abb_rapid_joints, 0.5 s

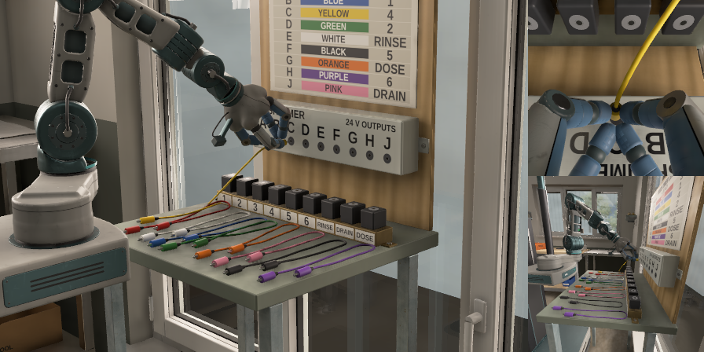R joints -50 76 2 131 -19 1 -62, 626 34 167, 76 1 -65, 45 71 54, 10, tips 0 -19 155, 18 0 155, 0 10 153, -10 0 153. Torso joints 577. Base. Camera -643 -1367 523, 64 73 -23, 75 -66 -2
MoveAbsJ [-50.5,75.7,1.7,130.6,-19.3,0.9,-62.2], vmax, fine, tool0;
g_MoveTo 9.7;
Set_thumb [0.0,-18.9,155.3];
Set_index [18.0,0.0,155.2];
Set_middle [0.0,9.8,152.8];
Set_ring [-10.5,0.0,152.9];
Set_torso [577.1];
Set_base [0.0,0.0,0.0];

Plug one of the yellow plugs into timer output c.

MoveAbsJ [-50.5,75.5,1.8,130.4,-19.1,1.0,-61.8], vmax, fine, tool0;
g_MoveTo 0.0;
Set_thumb [0.0,-16.2,154.1];
Set_index [13.0,0.0,153.2];
Set_middle [0.0,10.2,152.6];
Set_ring [-11.0,0.0,152.7];
